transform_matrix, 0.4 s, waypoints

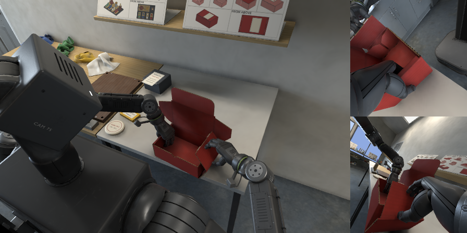R 442 -139 116, 13 63 -77, 53 61 59, 47, tips 12 9 104, 18 70 105, 4 69 105, -10 69 102, -23 71 92. L 485 96 23, 4 20 -98, 17 96 21, 4, tips 14 -32 103, 18 -48 104, 3 -48 104, -10 -47 102, -23 -45 92. Base. Camera -62 -314 817, 62 38 -69, 46 -89 -8
right matrix: -0.840 0.526 0.131 0.442 0.481 0.612 0.627 -0.139 0.250 0.590 -0.768 0.116; gripper: 0.047; thumb: 0.012 0.009 0.104; index: 0.018 0.070 0.105; middle: 0.004 0.069 0.105; ring: -0.010 0.069 0.102; little: -0.023 0.071 0.092
left matrix: -0.984 0.173 0.043 0.485 0.178 0.963 0.203 0.096 -0.006 0.208 -0.978 0.023; gripper: 0.004; thumb: 0.014 -0.032 0.103; index: 0.018 -0.048 0.104; middle: 0.003 -0.048 0.104; ring: -0.010 -0.047 0.102; little: -0.023 -0.045 0.092
base: 0.000 0.000 0.000

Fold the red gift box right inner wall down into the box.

right matrix: -0.911 0.401 0.094 0.449 0.386 0.752 0.534 -0.129 0.143 0.523 -0.840 0.119; thumb: 0.013 0.009 0.104; index: 0.017 0.070 0.105
left matrix: -0.985 0.168 0.037 0.484 0.172 0.960 0.221 0.098 0.002 0.224 -0.975 0.016; gripper: 0.000; thumb: 0.016 -0.058 0.090; index: 0.017 -0.034 0.098; middle: 0.004 -0.041 0.101; ring: -0.010 -0.042 0.101; little: -0.022 -0.046 0.091
